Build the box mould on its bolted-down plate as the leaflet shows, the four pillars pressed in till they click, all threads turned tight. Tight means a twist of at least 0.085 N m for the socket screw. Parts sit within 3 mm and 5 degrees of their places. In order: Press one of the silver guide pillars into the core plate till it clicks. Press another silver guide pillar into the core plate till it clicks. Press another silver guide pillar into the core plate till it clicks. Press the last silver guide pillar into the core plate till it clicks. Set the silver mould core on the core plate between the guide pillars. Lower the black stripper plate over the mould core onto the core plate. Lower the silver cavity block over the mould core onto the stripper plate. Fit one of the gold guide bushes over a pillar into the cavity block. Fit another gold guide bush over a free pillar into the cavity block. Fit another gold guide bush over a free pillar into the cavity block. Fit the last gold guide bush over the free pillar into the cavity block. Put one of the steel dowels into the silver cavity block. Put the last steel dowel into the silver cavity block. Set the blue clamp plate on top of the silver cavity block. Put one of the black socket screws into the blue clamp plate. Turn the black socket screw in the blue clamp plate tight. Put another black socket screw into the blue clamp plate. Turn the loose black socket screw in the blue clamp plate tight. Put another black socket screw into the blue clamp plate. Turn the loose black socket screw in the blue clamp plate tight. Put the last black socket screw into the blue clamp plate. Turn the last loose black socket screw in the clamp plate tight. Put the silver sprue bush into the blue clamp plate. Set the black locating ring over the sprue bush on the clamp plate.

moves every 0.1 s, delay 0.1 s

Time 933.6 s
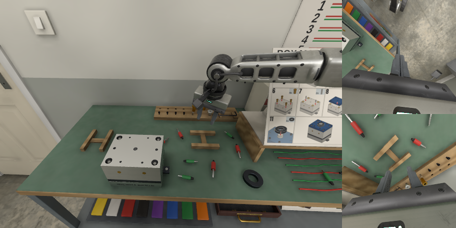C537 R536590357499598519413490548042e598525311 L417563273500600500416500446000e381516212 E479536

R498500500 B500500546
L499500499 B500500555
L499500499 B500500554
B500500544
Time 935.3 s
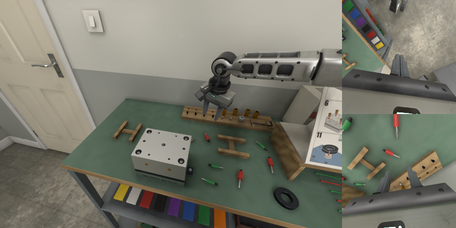C537 R544591366501599515427491568042e598526312 L417563273500600500416500446000e381516211 E479536

R529502532496525502500
R529503531496524502500
R528502531496524502500
R529502532496525502500
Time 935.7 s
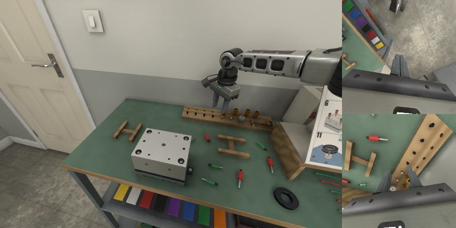C537 R556592380502600507457494590042e594528315 L417563273500600500416500446000e381516211 E479536

R528503531497524502500
R522508524497522502500
R514511517498518501500
R507508509499511500500
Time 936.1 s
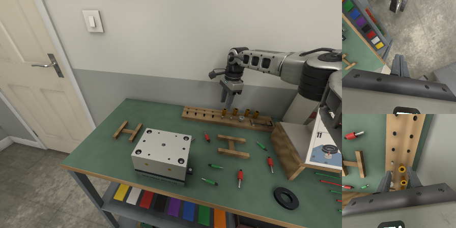C537 R566595392500600501489499599042e583532321 L417563273500600500416500446000e381516211 E479536

R503503503
hold
hold
hold
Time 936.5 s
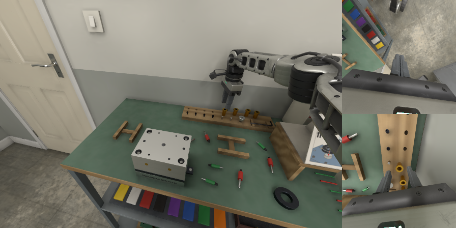C537 R567596393500600500496500600042e580534322 L417563273500600500416500446000e381516211 E479536

R501506501
R502512501
R501515501
R501513500
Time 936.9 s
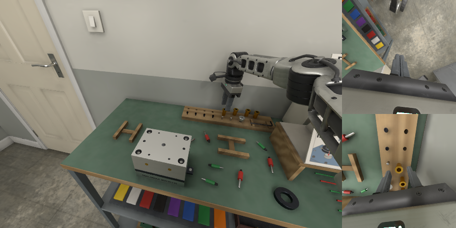C537 R568600393500600500495500600042e579535322 L417563273500600500416500446000e381516211 E479536

R500509500
hold
hold
R500500500500500500460
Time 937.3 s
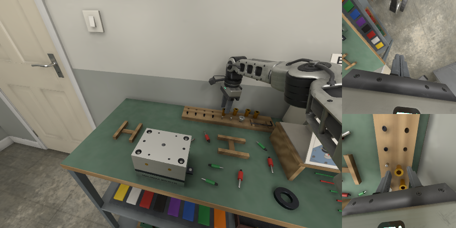C537 R568603393500600500495500600042e579537323 L417563273500600500416500446000e381516211 E479536

R500500500500500500460
R500500500500500500472
hold
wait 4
R500496500
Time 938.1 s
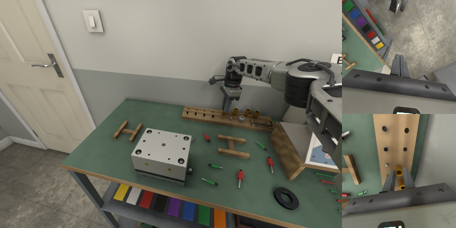C537 R568603393500600500495500600022e579537323 L417563273500600500416500446000e381516211 E479536

R499491500500499500500
R495480496500494500500
R487472491500487500500e510480496
R473475483500483500500
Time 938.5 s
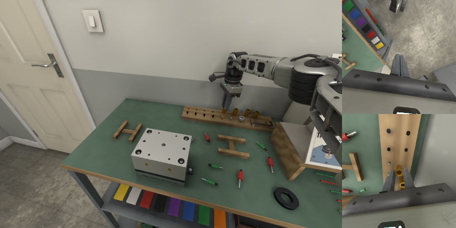C537 R567599393500600500492500600022e580535322 L417563273500600500416500446000e381516211 E479536

R461484475499482500500
R456490471499482500500
R455490471500482500500
R454490471500482500500
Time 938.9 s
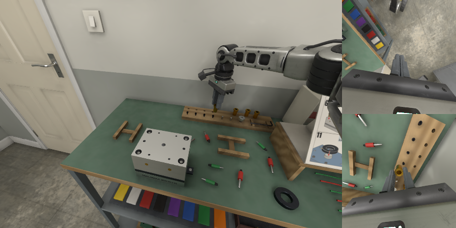C537 R550590382501600501463500593022e585528319 L417563273500600500416500446000e381516211 E479536

R454490471499482500500
R454490471499482501500e491490502
R454491471499482501500e487489503
R454491471500482500500
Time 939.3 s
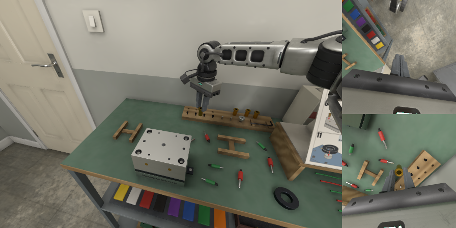C537 R531586369500600501440500580022e584524319 L417563273500600500416500446000e381516211 E479536

R454490471500482500500
R454490471500482500500
R455490471500482500500
R455490471499482500500
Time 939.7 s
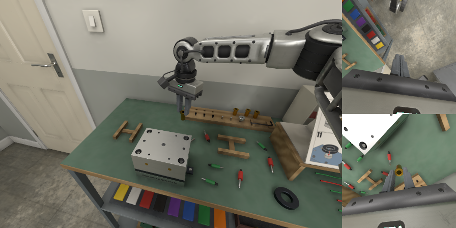C537 R511581356500600501421500561022e576520321 L417563273500600500416500446000e381516211 E479536

R455490471499482500500
R455491471500482500500e467491503
R456492472500482501500e467492502
R464498478500484501500e473496501
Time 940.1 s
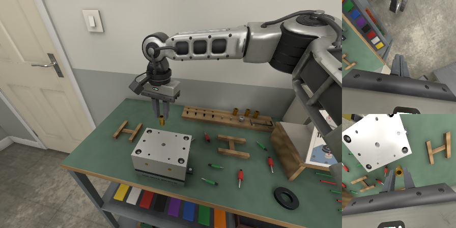C537 R492577343501600501407500537022e563517323 L417563273500600500416500446000e381516211 E479536

R476506485500487500500
R488506492500492500500
hold
hold
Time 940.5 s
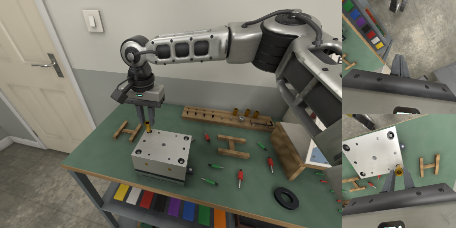C537 R483579337500600501403500522022e554517323 L417563273500600500416500446000e381516211 E479536

hold
hold
R500500501501500500500
R501501501502500500500
R502501501502500500500
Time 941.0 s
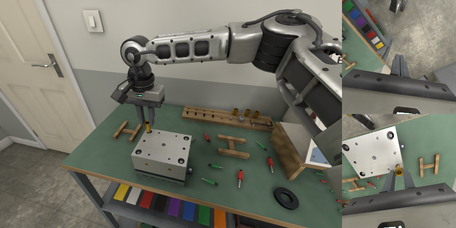C537 R483579338500600502402500522022e554517323 L417563273500600500416500446000e381516211 E479536

R502501501502500501500
R501502501
R500504501
R500506500
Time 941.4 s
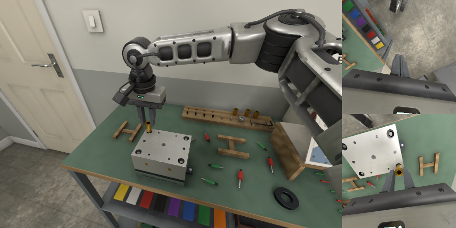C537 R484580338499600504402498522022e555517323 L417563273500600500416500446000e381516211 E479536

R500506500
hold
hold
hold
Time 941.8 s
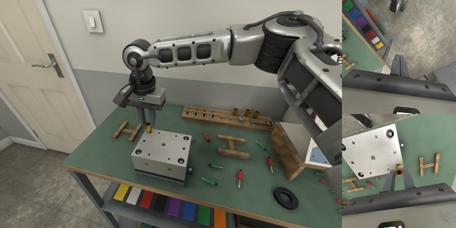C537 R484580338499600504402498522022e555517324 L417563273500600500416500446000e381516211 E479536

R500502501
R500499501
R500497500
R500495500
R500496500
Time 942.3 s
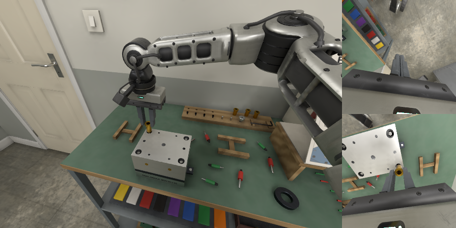C537 R484580338499600504402498522022e555517323 L417563273500600500416500446000e381516211 E479536

hold
R500499500
hold
hold
hold
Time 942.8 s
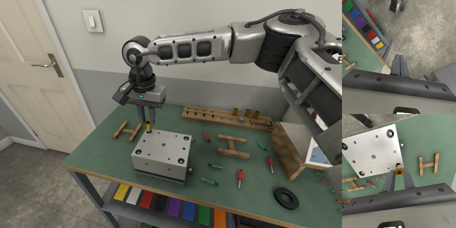C537 R484579338499600504402498522022e555517323 L417563273500600500416500446000e381516211 E479536

R500500500502500499500
R501501501505500498500
R500501501506500498500
R500501500505500498500
R500502500
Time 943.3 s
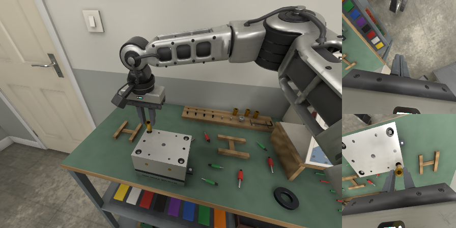C537 R484579338501600510402499522022e554516323 L417563273500600500416500446000e381516211 E479536

R500504500
R500506500
R500506500
hold
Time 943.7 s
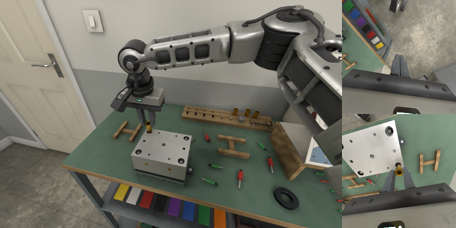C537 R484580338502599512402499522022e554516323 L417563273500600500416500446000e381516211 E479536

R500504500
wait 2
R500501500
R500499500
R500496500
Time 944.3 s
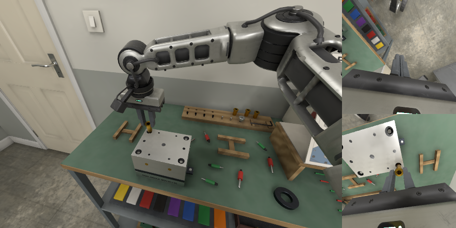C537 R484580338502599512402500522022e554516323 L417563273500600500416500446000e381516211 E479536

R500494500
hold
hold
hold
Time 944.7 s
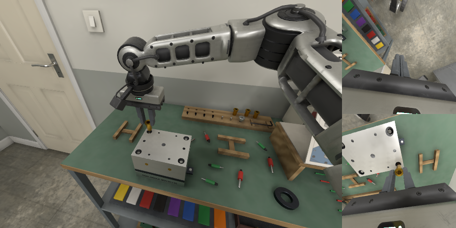C537 R484579338502599512402499522022e554515323 L417563273500600500416500446000e381516211 E479536

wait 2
R500500500498500500500
R500500499496500501500
R500500499495500501500
R500500500495500501500
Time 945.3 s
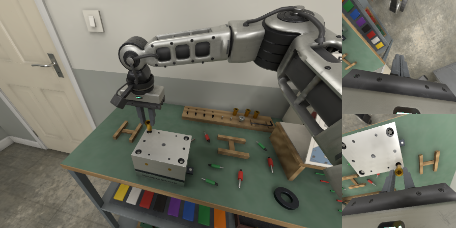C537 R484579338501600508402500522022e554516323 L417563273500600500416500446000e381516211 E479536

R499500500495500501500
R499500500495500500500
R500500499495500500500
R500501499495500501500
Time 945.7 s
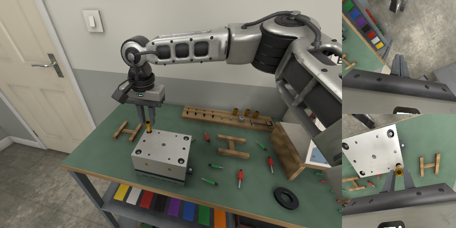C537 R484579338501600500402501522022e554517323 L417563273500600500416500446000e381516211 E479536

R500503500
R500504500499500500500
R500505500
R500505500
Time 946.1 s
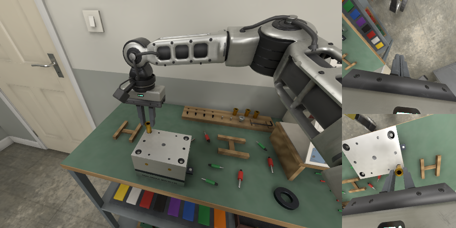C537 R484580338500600497402501522022e554519324 L417563273500600500416500446000e381516211 E479536

R500504500
hold
hold
hold
R500505500
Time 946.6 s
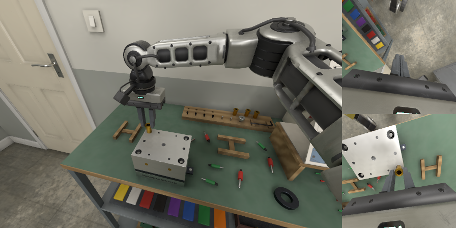C537 R484581338500600497402501522022e554520324 L417563273500600500416500446000e381516211 E479536

R500511500
R500514500
R500513500
R500509500
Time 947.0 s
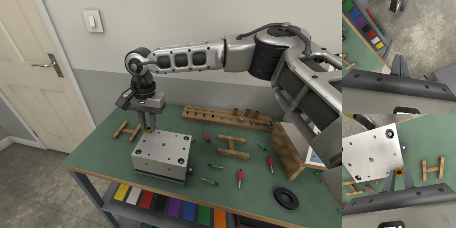C537 R484586338500600497402501522022e553521324 L417563273500600500416500446000e381516211 E479536

R500505500
R500502500
hold
hold
R500502500499500500517
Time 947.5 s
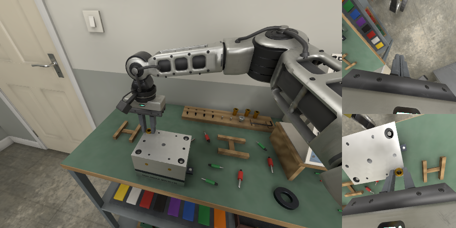C537 R484588338500600497402501522022e553523325 L417563273500600500416500446000e381516211 E479536

hold
hold
hold
R500497500
R500492500
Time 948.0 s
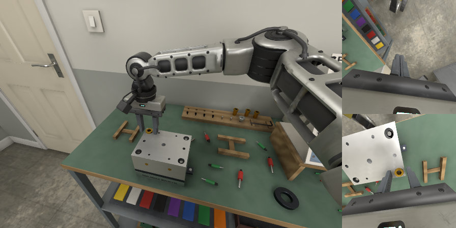C537 R484588338500600496402501522039e553523325 L417563273500600500416500446000e381516211 E479536

R503484503501503499500
R510477507502508498500e506484496
R523480513503511498503
R537493520503513497500
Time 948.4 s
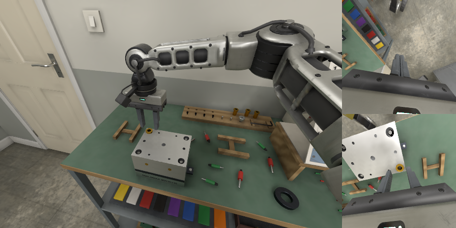C537 R486582339501600498404502527039e555519324 L417563273500600500416500446000e381516211 E479536

R546504525503513497500
R547507527504513497500
R547507526504513497500
R547507525503513496500e526501494
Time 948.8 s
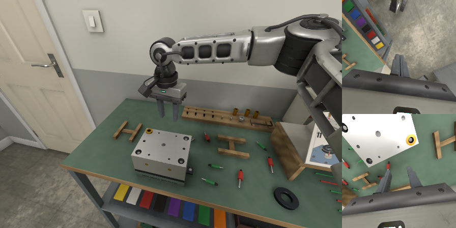C537 R503581349505600502411504545042e567519323 L417563273500600500416500446000e381516211 E479536

R548507526503513497500
R547507527503513497500
R548507526503513497500
R548507526504513496500
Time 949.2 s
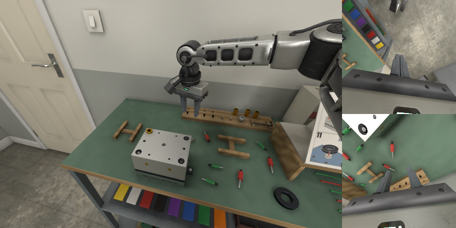C537 R523584361510599505421505562042e578520320 L417563273500600500416500446000e381516211 E479536

R547508526504513496500
R547507526503513497500
R547507526503513497500e510504496
R548507526504513497500e508503497
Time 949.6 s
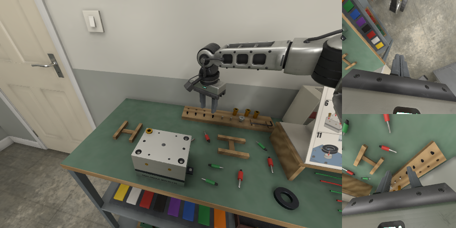C537 R541587371515599507433505574042e586523318 L417563273500600500416500446000e381516211 E479536

R547506526504512497500e505503498
R548507525504513497500e502506501
R547507526504513497500
R547507526503513497500
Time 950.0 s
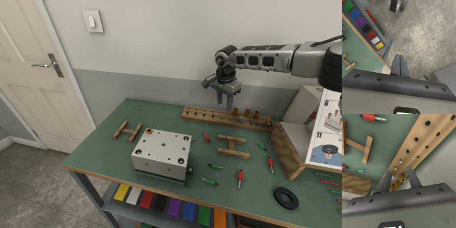C537 R564590384521597509451503587042e588525318 L417563273500600500416500446000e381516211 E479536

R541509522503512497500
R530513516503510497500
R517512510503507498500
R506506505
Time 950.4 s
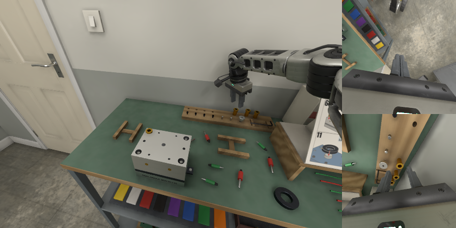C537 R580594393526596508466501594042e585530320 L417563273500600500416500446000e381516211 E479536

R501501501
hold
hold
hold
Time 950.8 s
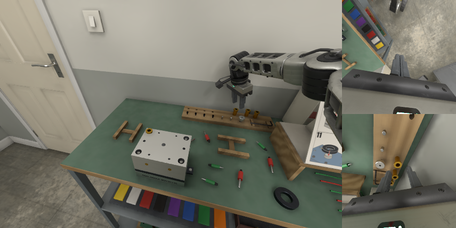C537 R583596394528596509470499595042e584531320 L417563273500600500416500446000e381516211 E479536

R500511500
R500520500
R500517500
hold
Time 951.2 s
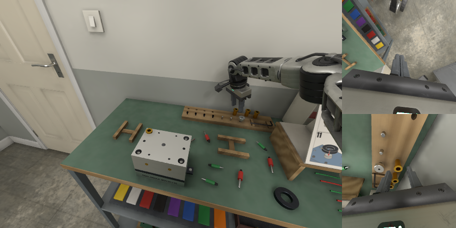C537 R583601394528596509470500595042e584533321 L417563273500600500416500446000e381516211 E479536

R499501500
R499500500500500500460
R500500500500500500460
R500500500500500500460
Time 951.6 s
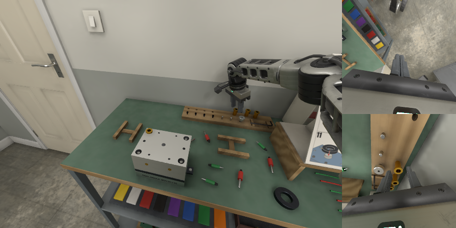C537 R582602394528596509470500595025e584534321 L417563273500600500416500446000e381516211 E479536

hold
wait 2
R500496500
R498492499500499500500
R487486494500494500500
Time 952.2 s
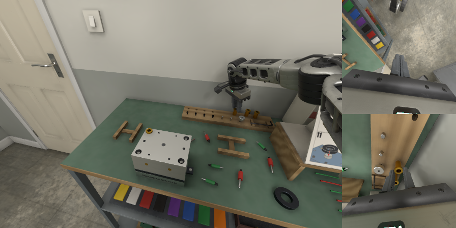C537 R582602394528596509470500595022e584534321 L417563273500600500416500446000e381516211 E479536

R474483489500489500500
R462482484500485499500
R454484480499483500500
R449485478499482500500
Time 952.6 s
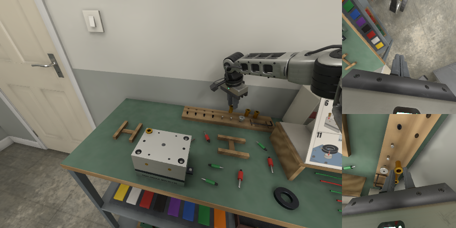C537 R573595390527595514456499590022e588528318 L417563273500600500416500446000e381516211 E479536

R449485478500482500500e497486499
R449486477500482500500e494486500
R450486475499482500500e493489501
R452487473499482500500e493490501
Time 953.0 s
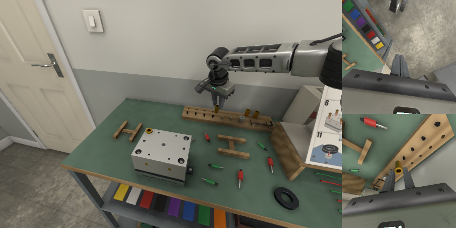C537 R551588380523595520434500575022e587523317 L417563273500600500416500446000e381516211 E479536

R453487472499482501500e491488501
R453488469499482501500
R454488467500482500500
R456488465500482500500
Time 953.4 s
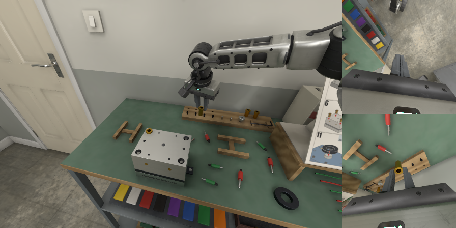C537 R533584369517596524418500558022e583518318 L417563273500600500416500446000e381516211 E479536

R458489464500483500500
R459490462499483500500
R459490461499482500500
R459490461499482500500e477487502
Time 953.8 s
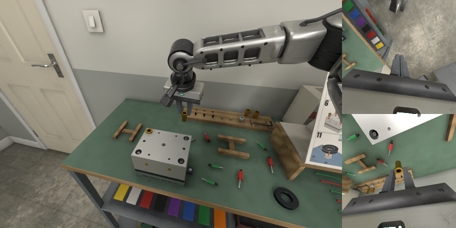C537 R515579354510595528406500534022e577514319 L417563273500600500416500446000e381516211 E479536

R459490461500482500500
R459490461500482501500
R459490461500482501500
R459491461499482500500
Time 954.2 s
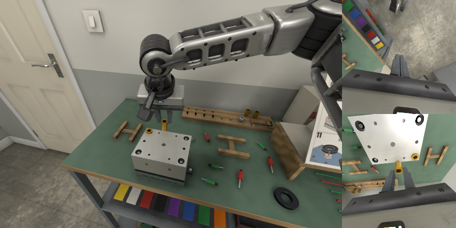C537 R496574334502595530400500505022e566509320 L417563273500600500416500446000e381516211 E479536

R461496463499482500500e467491498
R472510473500483500500e475499500
R484521485500485500500
R494517494499491501500
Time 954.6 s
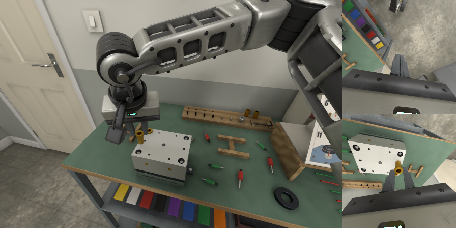C537 R480573319494595529402501479022e553507320 L417563273500600500416500446000e381516211 E479536

hold
R500500500500499500500
hold
hold
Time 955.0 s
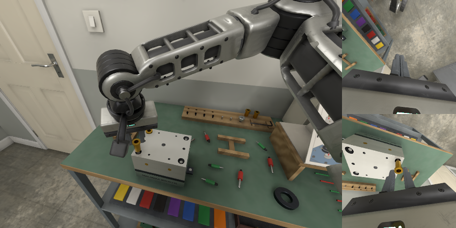C537 R479578318491596528405500470022e551509320 L417563273500600500416500446000e381516211 E479536

hold
R500502500
R500503499501500500500
R500504499
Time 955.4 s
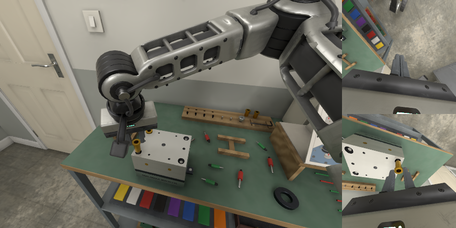C537 R479578318491596528405500470022e551509320 L417563273500600500416500446000e381516211 E479536

R500504500
R500505500
R500506500
hold
